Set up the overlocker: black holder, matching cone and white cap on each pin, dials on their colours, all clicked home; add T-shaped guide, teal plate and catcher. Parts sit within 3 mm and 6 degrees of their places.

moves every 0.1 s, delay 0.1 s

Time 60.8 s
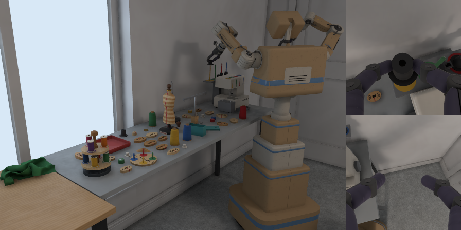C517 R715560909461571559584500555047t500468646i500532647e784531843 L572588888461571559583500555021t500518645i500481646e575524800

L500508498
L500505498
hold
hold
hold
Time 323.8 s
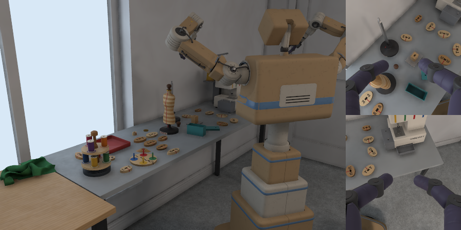C517 R677562778465571561587500550027t500478646i500522646e743529710 L521562738500571570600500500039t500528646i500473646e502528641

B472540460
B474537463
B477532466
B480528470
B483524475
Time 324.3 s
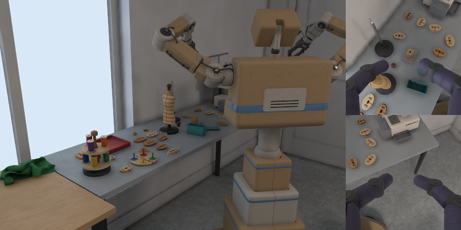C517 R680562751474571566593500536027t500478646i500522646e735529672 L519562734511571570599500485039t500528646i500473646e487528641

B486519481
B489514485
B493509490
hold
hold
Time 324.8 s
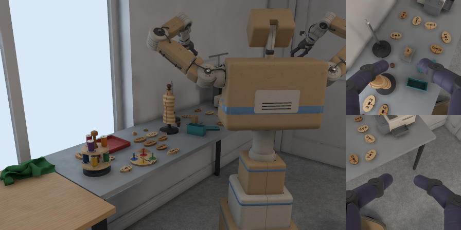C517 R680561739478571567595500531027t500478646i500522646e729529655 L519562732515571569598500479039t500528646i500473646e479528642

hold
hold
hold
hold
hold
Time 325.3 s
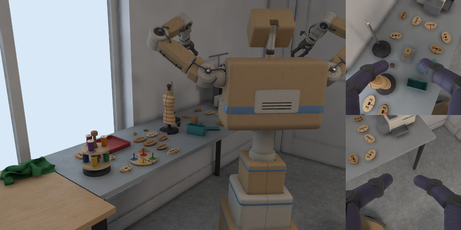C517 R680562739478571567595500531027t500478646i500522646e729529655 L519562732515571569598500479039t500528646i500473646e479528642

hold
L505510501t500504500i500495500
L509523502500499500500t500516500i500484500
L513534504500498500500t500527500i500472500
L516541505500498500500t500535500i500464500
